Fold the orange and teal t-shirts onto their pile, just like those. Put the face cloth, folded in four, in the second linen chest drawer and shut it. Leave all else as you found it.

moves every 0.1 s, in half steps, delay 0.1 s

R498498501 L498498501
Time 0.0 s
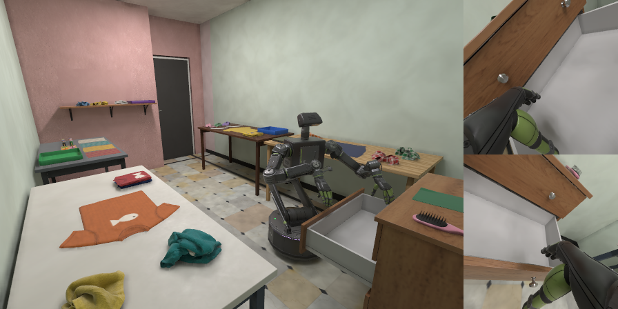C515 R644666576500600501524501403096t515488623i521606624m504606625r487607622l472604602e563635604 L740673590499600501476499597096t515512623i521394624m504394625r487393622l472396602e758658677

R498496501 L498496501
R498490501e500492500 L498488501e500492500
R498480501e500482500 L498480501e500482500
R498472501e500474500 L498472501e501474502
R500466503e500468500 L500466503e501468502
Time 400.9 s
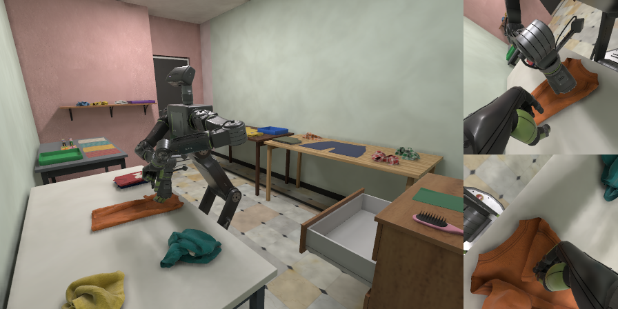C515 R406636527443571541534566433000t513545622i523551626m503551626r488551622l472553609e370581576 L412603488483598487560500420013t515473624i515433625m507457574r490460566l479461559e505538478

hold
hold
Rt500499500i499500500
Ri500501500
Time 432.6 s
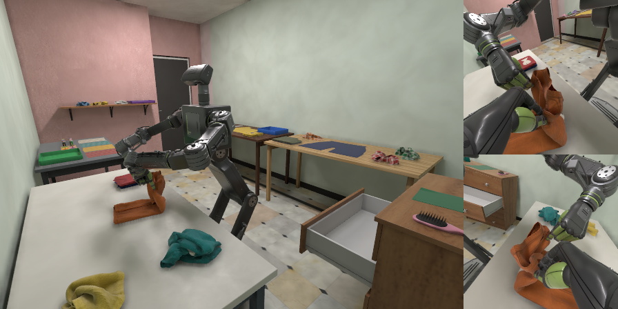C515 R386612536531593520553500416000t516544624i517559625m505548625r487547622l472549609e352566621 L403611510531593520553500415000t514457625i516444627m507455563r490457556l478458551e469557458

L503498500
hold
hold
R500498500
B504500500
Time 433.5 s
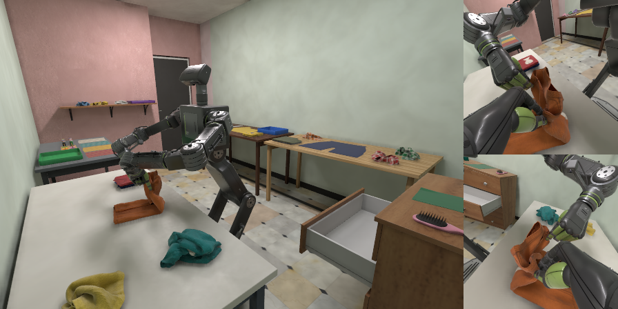C515 R381611532530593520553500416000t516544624i517559625m505548625r487547622l472549609e348566617 L397611506531593520553500415000t514457625i516444627m507455563r490457556l478458551e464557455

B529499500
B517499500
R511492509
hold
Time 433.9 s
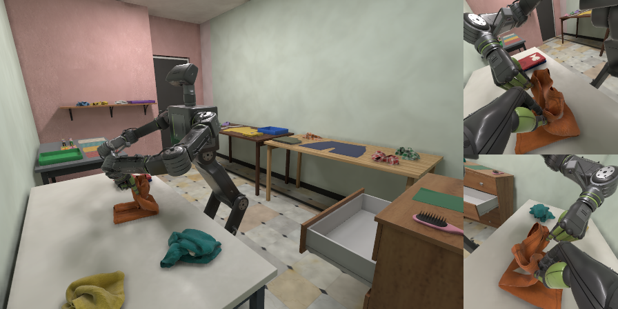C515 R370612525532592520554500416000t516544624i517559625m505548625r487547622l472549609e338566611 L386612499532593520553500415000t514457625i516444627m507455563r490457556l478458551e455557448

hold
hold
hold
hold
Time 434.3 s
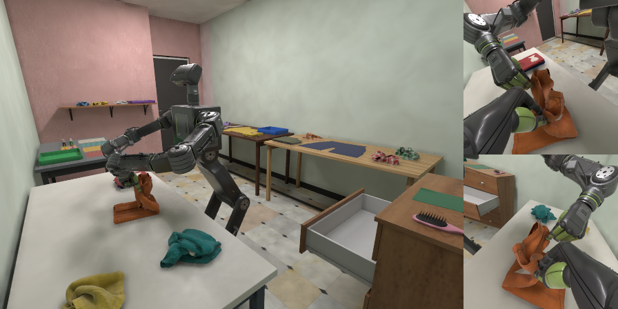C515 R372611527531593520554500416000t516544624i517559625m505548625r487547622l472549609e338566611 L389611501531593520553500415000t514457625i516444627m507455563r490457556l478458551e455557448

hold
hold
hold
hold
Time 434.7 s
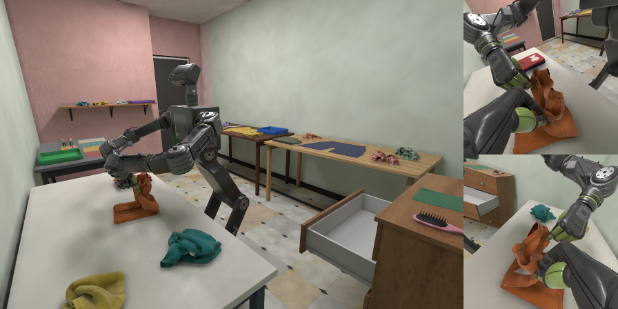C515 R372611526532593520554500416000t516544624i517559625m505548625r487547622l472549609e338566611 L388611500531593520553500415000t514457625i516444627m507455563r490457556l478458551e455557448

hold
hold
hold
R500500500 L500500500
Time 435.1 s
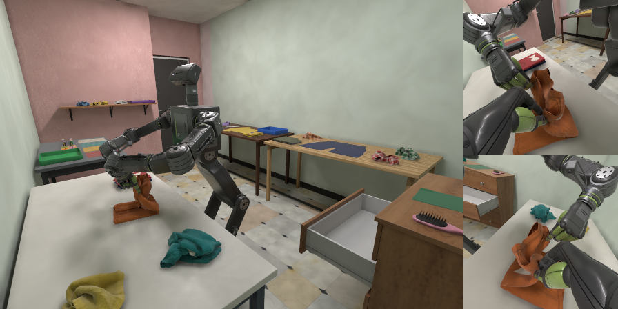C515 R371611526532593520554500416000t516544624i517559625m505548625r487547622l472549609e338566611 L388611500531593520553500415000t514457625i516444627m507455563r490457556l478458551e455557448

R489508495504500495500 L490508497504500495500
R477520489507500490500 L480520493507500490500
R467532485509500486500 L471530487509500486500
R464538482510500483500 L468536484510500483500
